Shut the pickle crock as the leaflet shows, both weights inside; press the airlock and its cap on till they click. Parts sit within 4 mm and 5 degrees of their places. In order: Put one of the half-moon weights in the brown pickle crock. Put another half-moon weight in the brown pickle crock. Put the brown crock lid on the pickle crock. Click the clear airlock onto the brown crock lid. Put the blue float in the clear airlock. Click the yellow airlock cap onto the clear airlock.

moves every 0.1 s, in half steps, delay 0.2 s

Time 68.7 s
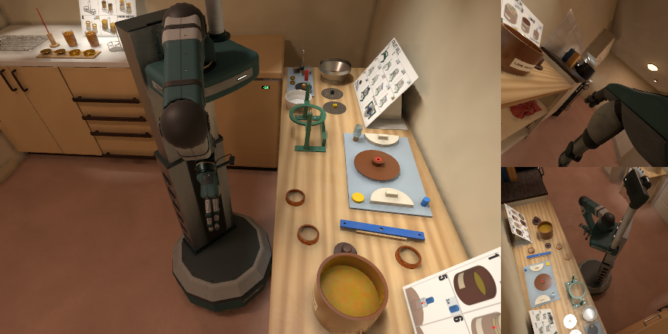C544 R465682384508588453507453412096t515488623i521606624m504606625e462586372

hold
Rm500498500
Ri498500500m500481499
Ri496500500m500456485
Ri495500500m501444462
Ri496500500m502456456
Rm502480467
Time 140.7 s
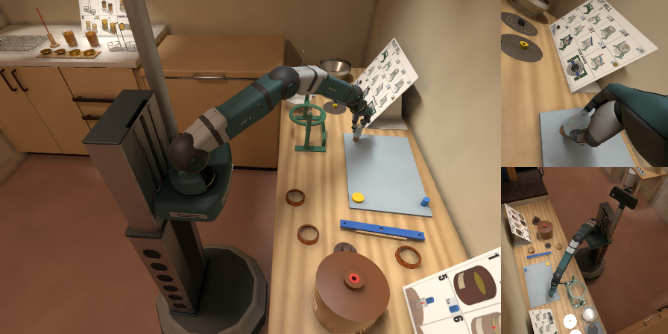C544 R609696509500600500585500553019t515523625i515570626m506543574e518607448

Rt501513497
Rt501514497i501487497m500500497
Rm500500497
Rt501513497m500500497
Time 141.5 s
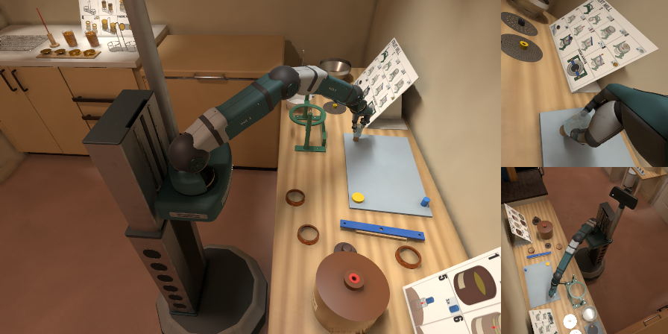C544 R609696509500600500585500553018t515524624i515569625m506544568e518607448

R498460492500502500500m500500497
R496450481
R485454453499506502500
R476462423499510502500m500501498
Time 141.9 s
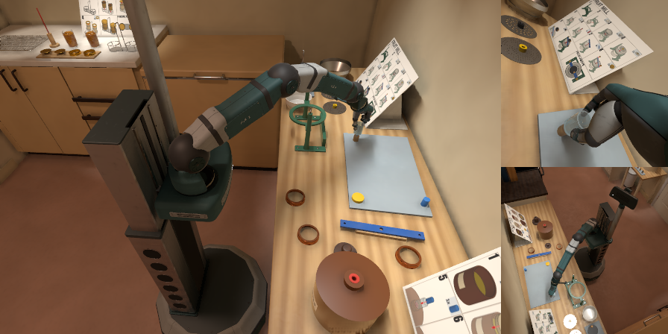C544 R609690508500600500585500552018t515524624i515569625m506544565e517601447

R470468402500512500500
R467472396500512500500
R468474394499514502500
R468474394499514502500
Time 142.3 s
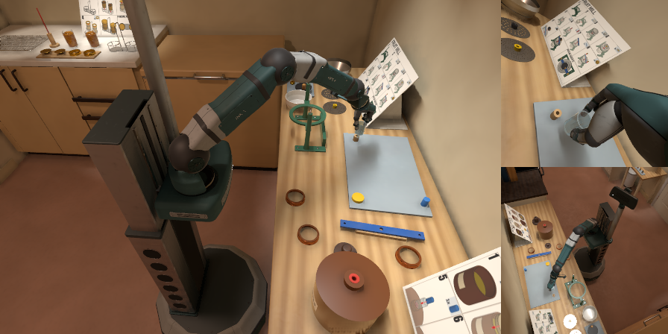C544 R604683492501600501589499546018t515524624i515569625m506545563e511585437

R469476392499514502500
R468476391499514502500
R469476390499516502500
R469476390499516502500
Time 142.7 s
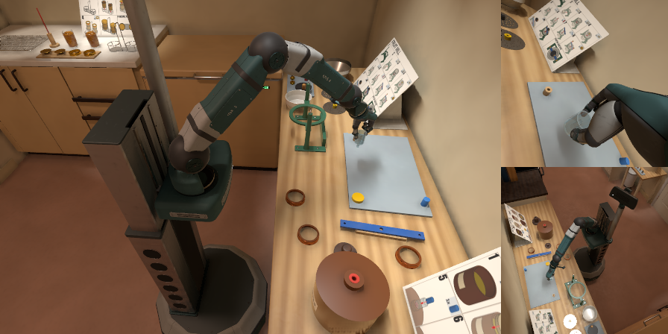C544 R597677470500600501593499537018t515524624i515569625m506545563e504573427

R470478391499518502500
R469478390499518502500
R469478390499518502500
R470478388499520502500
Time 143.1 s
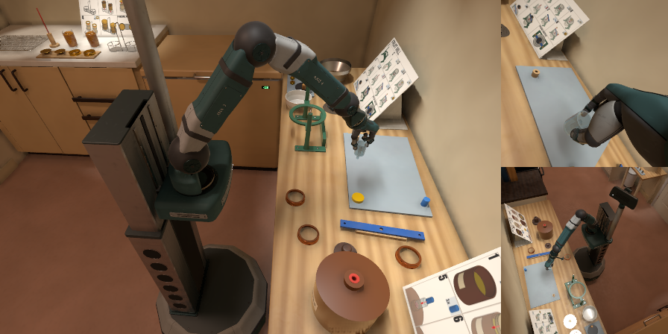C544 R590673448500600501597500525018t515524624i515569625m506545563e495564417

R470480388499520502500
R470480388499522502500
R468478387499522502500
R468478387499522502500
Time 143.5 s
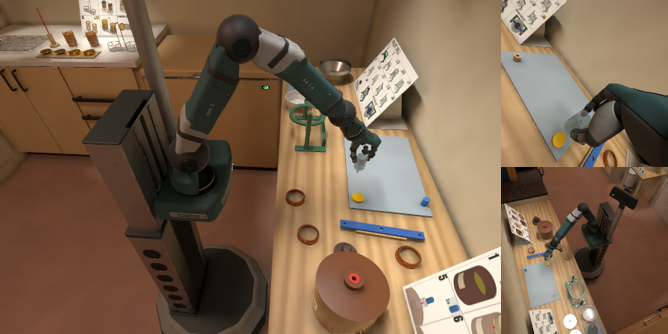C544 R583668426500600501599500511018t515524624i515569625m506545563e487559410

R468480387499524502500
R468480387499524502500
R466480386499524502500
R467480384498526499500
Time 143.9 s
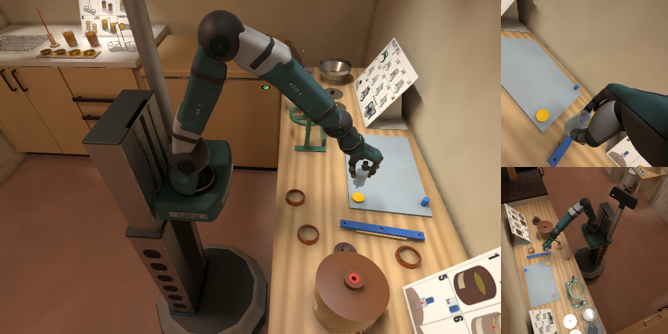C544 R576664404499600501600501494018t515524624i515569625m506545563e478555404

R467482384498526499500
R466482386499526502500
R466480386499526502500
R466480383499526502500
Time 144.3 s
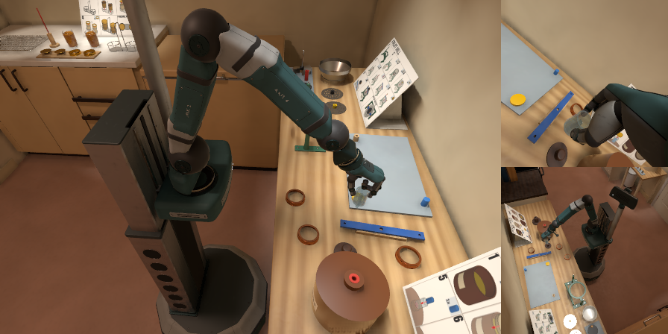C544 R570660382500600501597500476018t515524624i515569625m506545563e472553400

R466482383499526502500
R465482385498526499500
R465482385498526499500
R465484387499524502500
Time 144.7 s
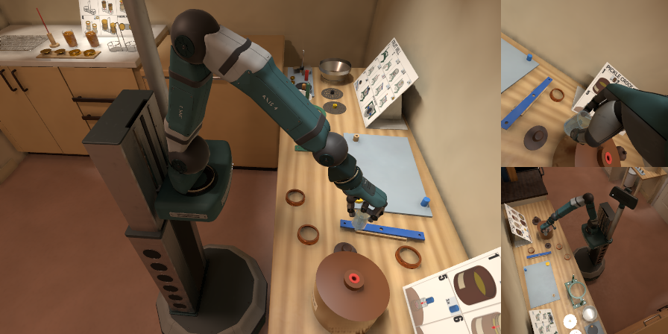C544 R563656359499600501591501458018t515524624i515569625m506545563e469553397

R469488397499522502500
R472492411499518502500
R477494433498514499500
R484498454498510499500
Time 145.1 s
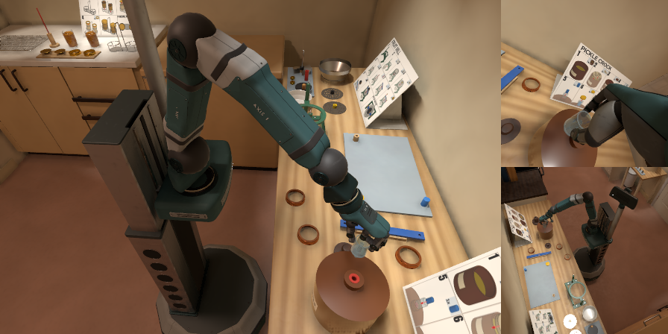C544 R557653339499600501583501444018t515524624i515569625m506545563e469554393

R491500473
hold
hold
hold
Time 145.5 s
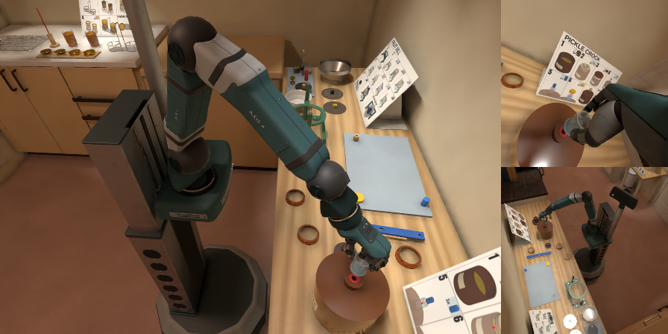C544 R555653331500600501579501439018t515524624i515569625m506545563e470554391

hold
hold
R500512500
R500522500
R500526500
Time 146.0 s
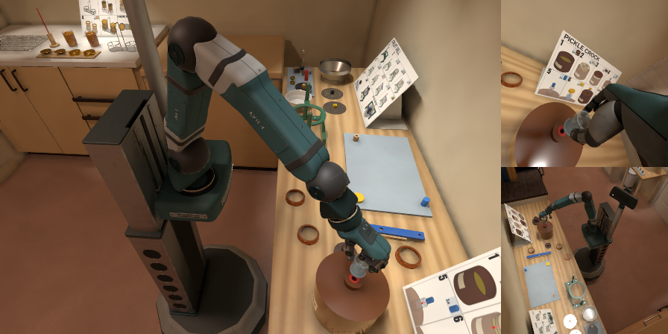C544 R554653330500600500579500439018t515524624i515569625m506545563e470554391

R500526500
R500526500
R500524500
R500514500
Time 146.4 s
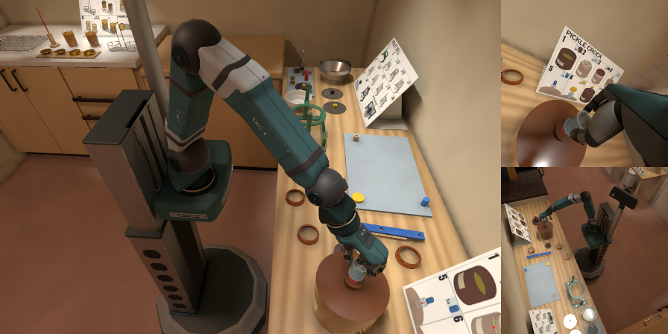C544 R554658330500600500579500439018t515524624i515569625m506545563e473555389

hold
hold
hold
hold
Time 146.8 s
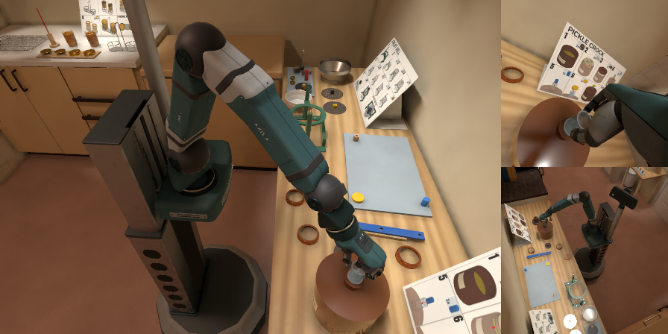C544 R554661330500600500579500439018t515524624i515569625m506545563e473556388

R498502499t501521494i503478493m500500501
R498508499t503532488i505468487
R500514500t504533487i506467486
R500514500t504534487i505467486
R499518502m500500499
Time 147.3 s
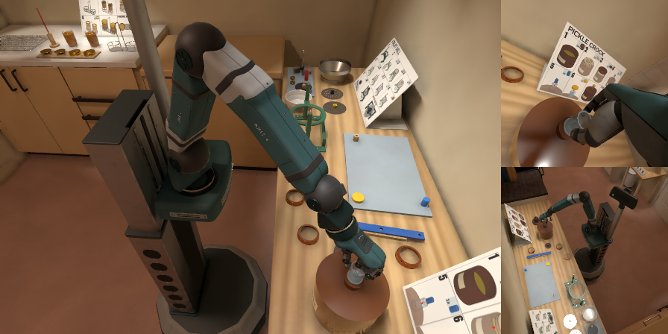C544 R554662330500600500579500439017t514525624i518569625m506545563e474556388

R500520500
R498520499
R498520499
R498522499
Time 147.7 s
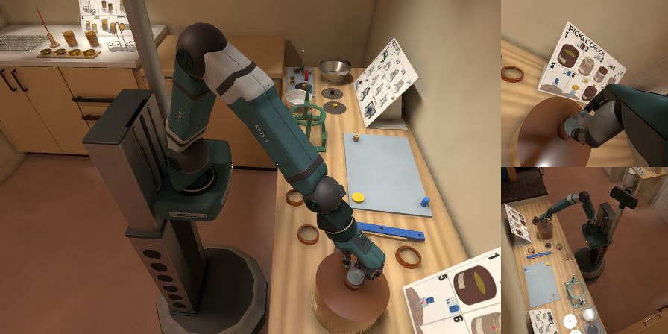C544 R554663331500600500579499439017t514525624i515568625m506545563e474556387

R498524499
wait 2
R498514499
R498506499t503527492i504475492
R498506499t501509498i501491498
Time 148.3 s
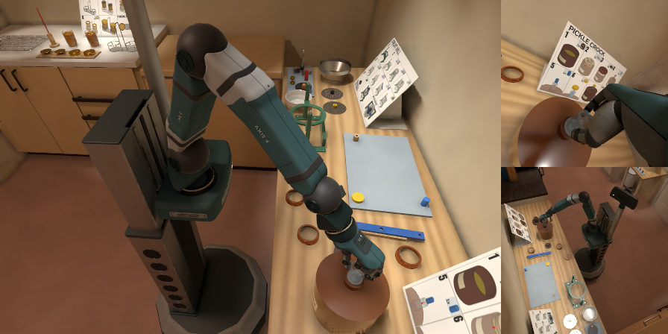C544 R554663331500600500579499439017t514525624i515568624m506545563e474556387

Rt500499500i500501500
Rt500497500i500503500
Rt500495500i500505500
Rt501491500i500508500m500499505
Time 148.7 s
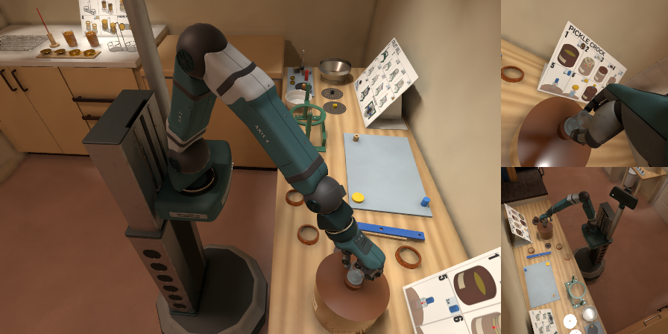C544 R554663330500600500579500439020t514522624i515570625m506545563e474556387

Rt501493500i500508500m500498507
Rt501496500i500504500m500498508
Rm500500506
Rt500501500m500501505
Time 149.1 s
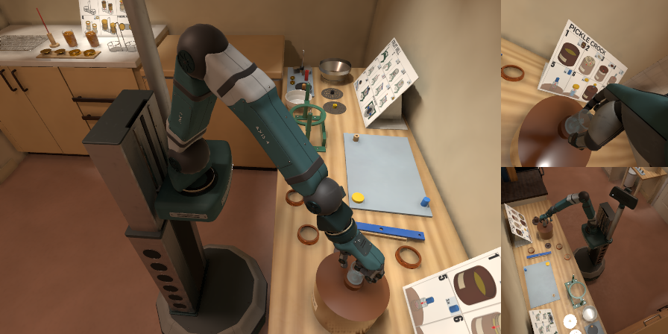C544 R554663330500600500579500439031t515515624i515578625m506543569e474556387

hold
hold
R500478500
R503456502500498500500
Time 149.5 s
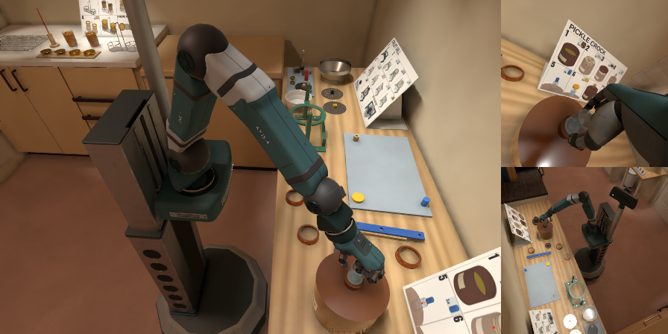C544 R554663330500600500579500439030t515516624i515578625m506544574e474556387

R516448515500494500500
R534458532500490500500
R558486551500484500500t500505500i500496500m500500499
R571516567500480500500t500500501i500500501m500500501
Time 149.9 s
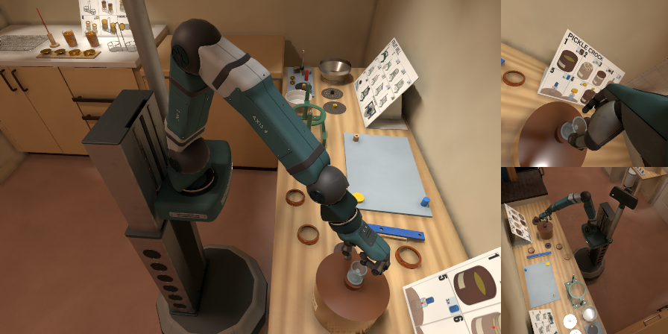C544 R558654333500600500581500442030t515516624i515578625m506544574e471554391

R580532572500478500500t500504500i500496500m500500499
R580536575500478500500t500499500i500501500m500500501
R581536578500480500500
R581536578501480498500i500501500
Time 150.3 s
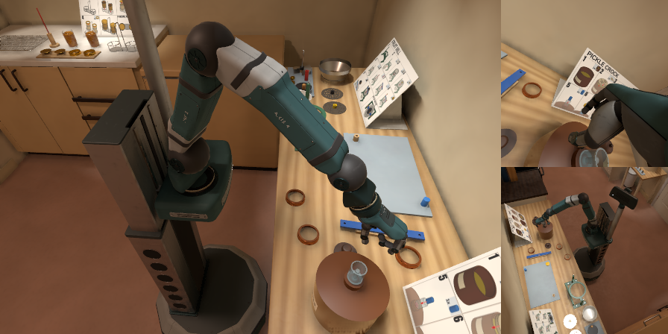C544 R573659347499600500589501455026t515519624i515575625m506544574e480557390

R580538575501480498500
R580540575501482498500t500501500
R579540577501482498500t500505500i500496500m500500499
R579540577501482498500t500501500i500500501m499500500
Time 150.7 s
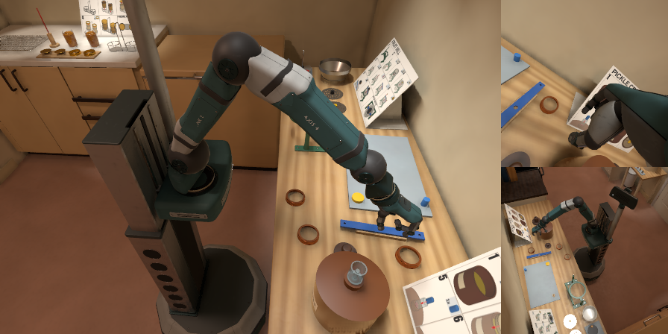C544 R589667362499600500595501468028t515518624i515576625m506544574e493563391

R577540576501484498500i500500501m499500500
R577542576501484498500i500501500m500500501
R577542576501484498500
R578542574501486498500m501500500
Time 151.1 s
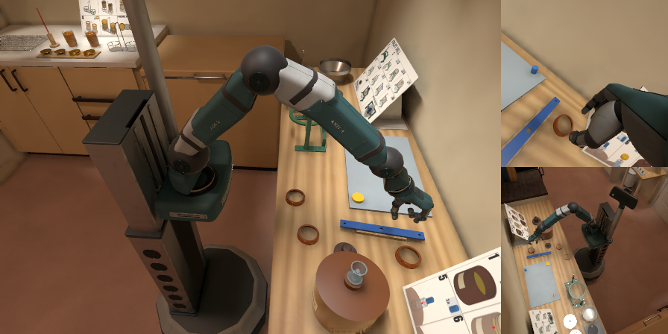C544 R605675377499600500598501480026t515519624i515576626m506544574e506572394

R577542573501486498500i500499500
R577542573501486498500t500501500
R577542573499486497500
R577544573499488497500i500499500
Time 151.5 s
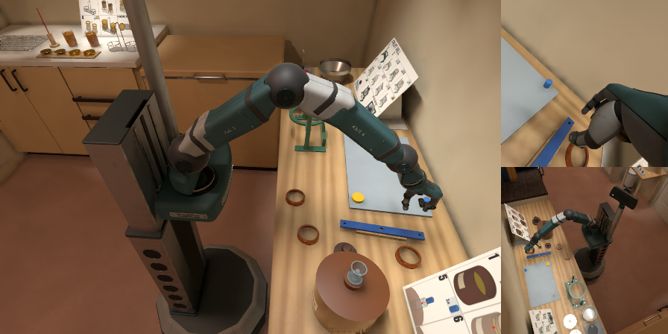C544 R621684392499600500600501490026t515519624i516575625m507544574e518585399

R575544572501488498500
R573544568501490498500
R565542561501492498500
R555536552501492498500t500501500i500499500
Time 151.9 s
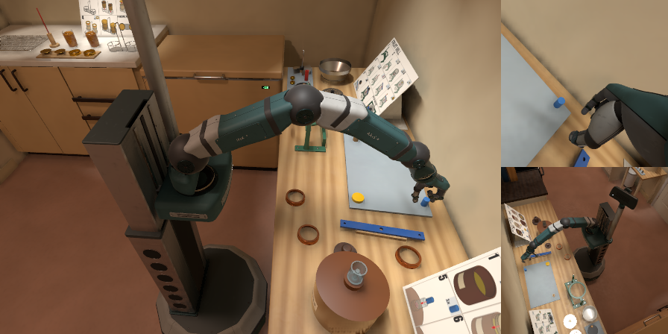C544 R637693407499600500600501499024t515519624i516574625m507544574e529603405

R540528538i499500500
R525522523499496497500
R511512512
R504504505
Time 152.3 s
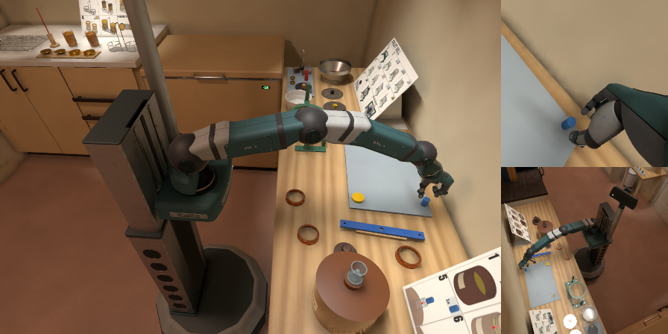C544 R646699415499600500600501503024t515520624i515574625m507544574e534619408

hold
hold
hold
R500512500t500502500i501497500
R502524501501502498500t500506499i501493499m500500498
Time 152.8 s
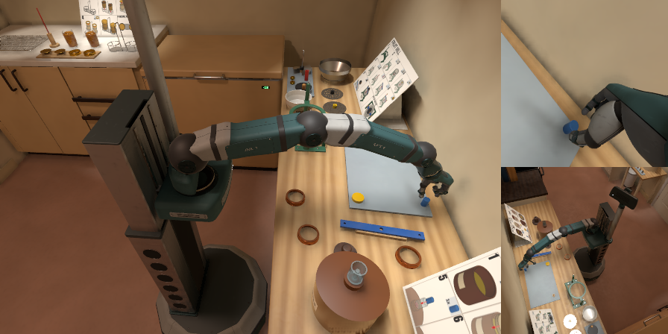C544 R646700416500600500600500504024t515520624i515574625m507544574e534620409

R502528501t500501500i500498500m499500500
R500522500t500505499i500495499m500500499
R498514499t500500501i499500500m500500501
Rt500504499i500495499m500500499
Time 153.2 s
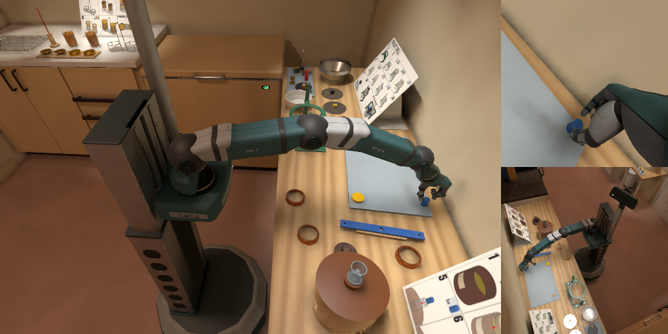C544 R646704416500600500600500503018t515523624i515570625m506543574e534623409

Rt500499500i500500501m500500501
Rt500504499i501495499m500500499
Rt500502501i500498501m500500501
Ri500496500
Rt500502501
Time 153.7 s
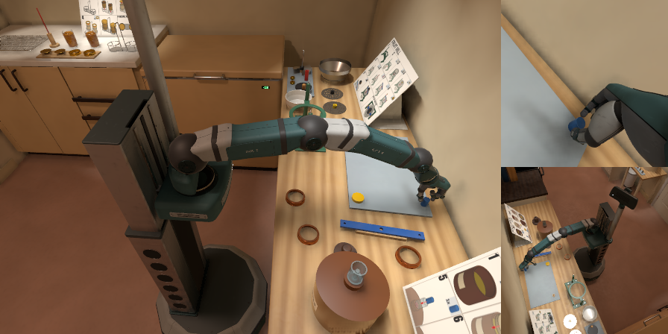C544 R646705416500600500600500503014t515526624i516566625m507543573e534623409

Rt500504500i500495500
Rt500505500
Rt500503500i500498500
Rt500504499i500497499
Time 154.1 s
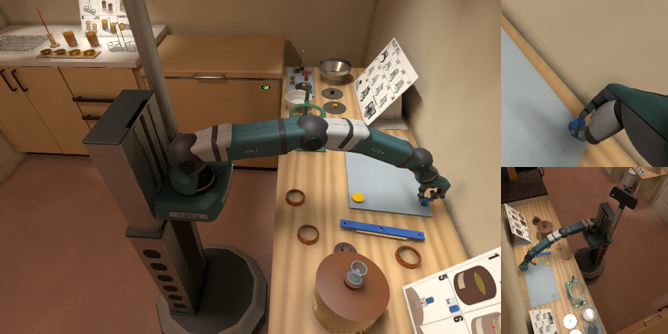C544 R646705416500600500600500503009t516529625i515563626m506543574e534623409

Rt500508497i501493497m500500497
Rt501511497i502490497
Rm500500497
Rm500500497
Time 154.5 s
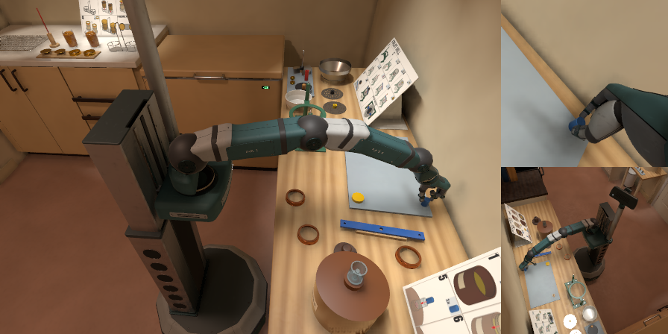C544 R646705416500600500600500503008t515530624i515562625m507543573e534623409

Ri501490497m500500497
Rm500500497
hold
R500498500t501509497i501491497m500500497
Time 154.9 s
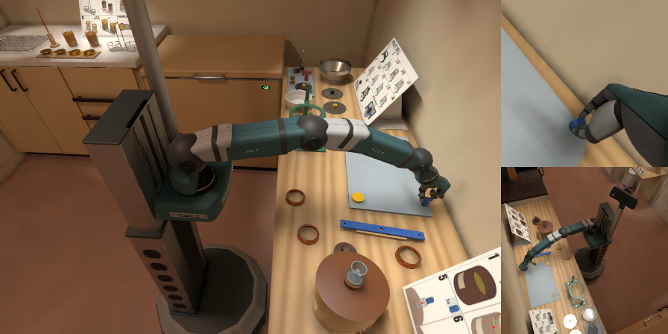C544 R646705416500600500600500503007t516531624i516562625m507544569e534623409

R500488500t500507498i501492498m500500497
R498478499i501493498m500500497
R484466488500502500500t501506499i501494499m500500497
R469460471500504500500m500501498
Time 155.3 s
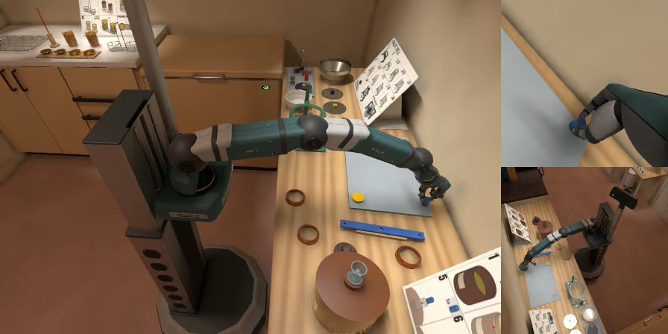C544 R646704416500600500600500503007t515531624i516562625m507544566e534621409

R453450455500506500500t501505499i501495499m500501499
R440448445499508502500m500501501
R431446437499510502500
R427446432501512503500
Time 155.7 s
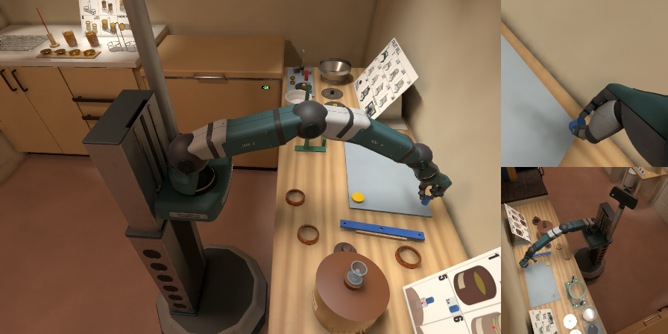C544 R639695409501600500600499500008t516530624i516562626m507544564e529602405

R425446428501512503500i500495498
R425448428499512502500m500499501
R423450427499512502500t500505499
R423450427499514502500
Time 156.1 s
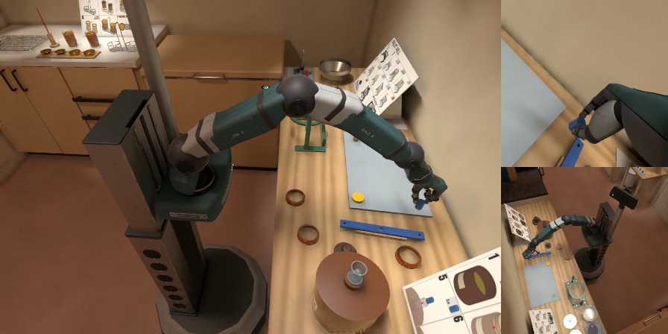C544 R624684395501600500600499491008t516530624i516562625m507545565e518584400

R424450425501514503500
R424450425501516503500
R424452425501516503500
R424452425499516502500
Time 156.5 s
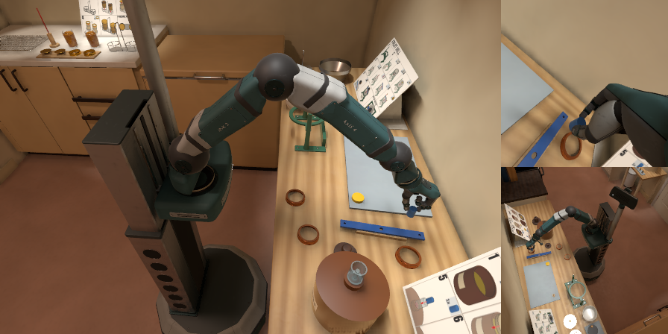C544 R608673381501600500598500481008t516530625i515562625m507544565e504571395

R423452424499516502500
R423452424499518502500
R422454422499518502500
R422456422499520502500
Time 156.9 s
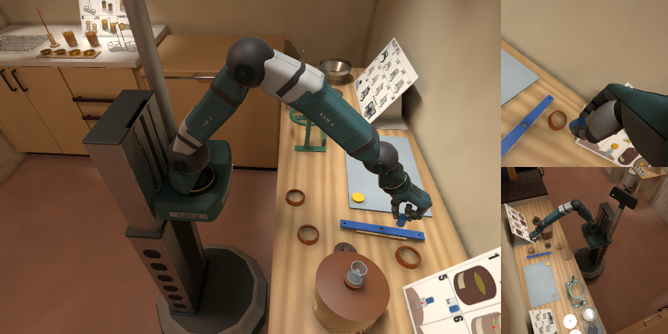C544 R592663366501600500595500470008t516530625i515562625m507544565e491562393

R422458422501520503500
R420458420501520503500
R420460420499522502500
R419464422500522500500
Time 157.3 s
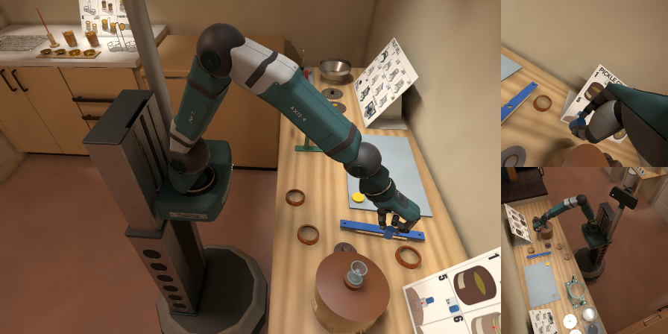C544 R576654351500600500590500457008t516530625i515562625m507544565e478556392

R426472426499520502500
R437480436499518502500
R455494452499514502500
R468506468499508502500
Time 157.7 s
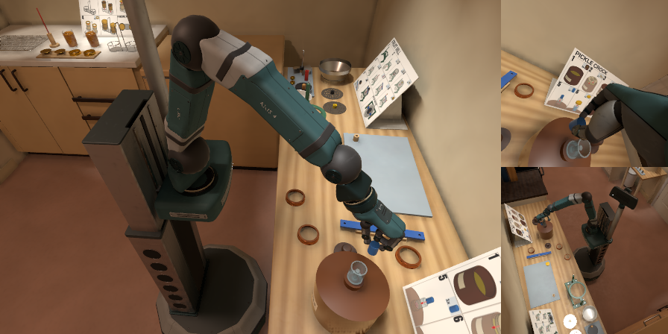C544 R560647336500600500583500444008t516530625i515562625m507544565e469553393

R483508482499504502500
R494502491
hold
hold
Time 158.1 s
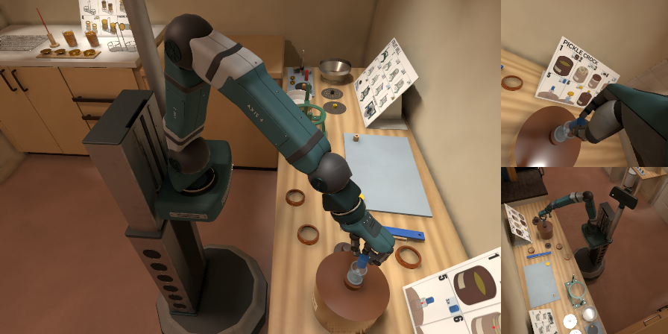C544 R555648331500600500580500440008t516530625i515562625m507544565e468553392

hold
R500510500
R499522502
R499526502
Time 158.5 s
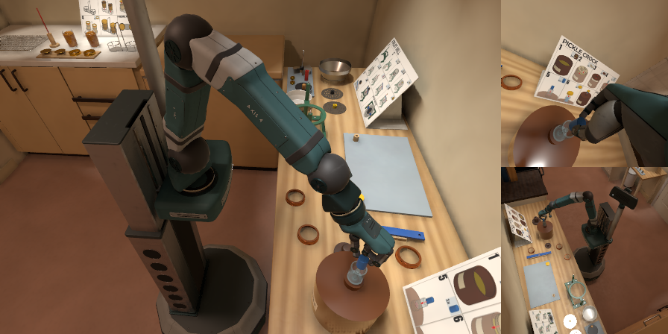C544 R555649331500600500580500440008t516530625i515562625m507544565e468553392

R500526500
R500526500
R500522500
R500514500
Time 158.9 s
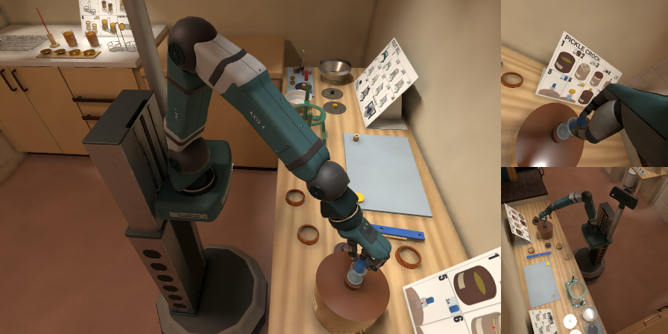C544 R555654331500600500580500440008t516530625i515562625m507544565e470554390

hold
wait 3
Rt500503499i501498499
Rt500501500i500499500
Rt500498500i500502500
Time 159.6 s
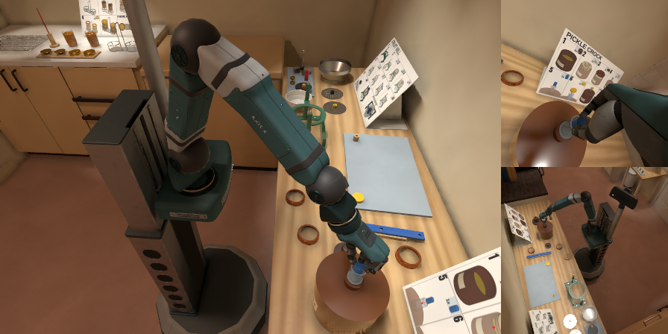C544 R555656331500600500580500440008t516530625i515562625m507544565e471555390

Rt500495500i500504500
Ri500504500
Rm500500501
Rm500500504
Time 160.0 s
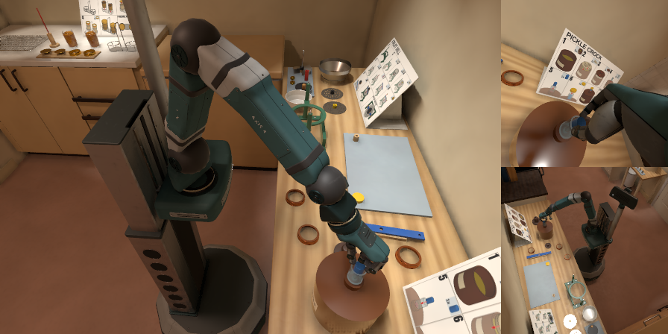C544 R555656331500600500580500440012t515527625i516565625m507544565e471555390

Rm500500506
Ri500501500m499500506
Rm499500505
Rm500500502
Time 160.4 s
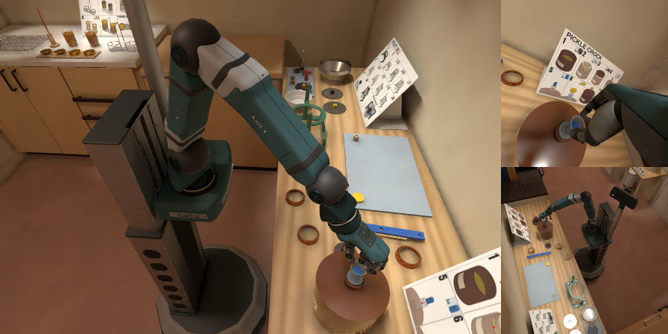C544 R555656331500600500580500440015t515525625i515567625m507544570e471555390

Rm500500502
hold
R501490503500500500500
R502474508500498500500
R509478530500494500500t500498500i500502500
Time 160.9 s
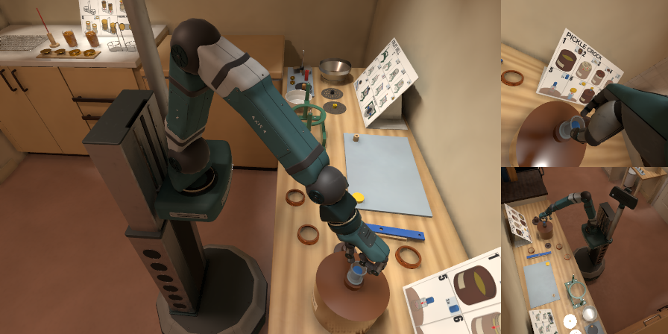C544 R555656331500600500580500440016t515525625i516568625m506543574e471554390

R522500562500486500500
R533524583500480500500t500497500i500503500
R536536592500478500500
R537542595500478500500t500497500i500503500
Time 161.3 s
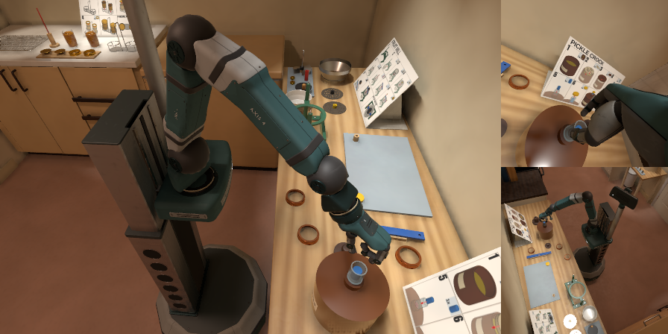C544 R558654339500600500584500445018t515524625i516570625m506543574e470554393

R537546595503478499500
R538548596503478499500t500496500i500503500
R536550596501478498500t500497500
R536548596501478498500t500496500i500503500
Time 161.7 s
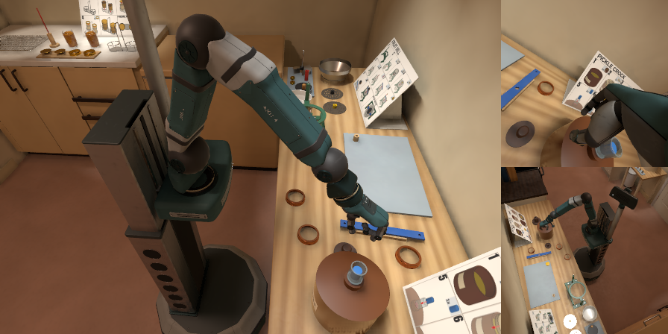C544 R565663358500600500591500459022t515521625i516573625m506543574e476555395

R537550595500478500500
R537552595500478500500t500497500i499504500
R537552595501480498500
R535552594501480498500t500497500i500503500
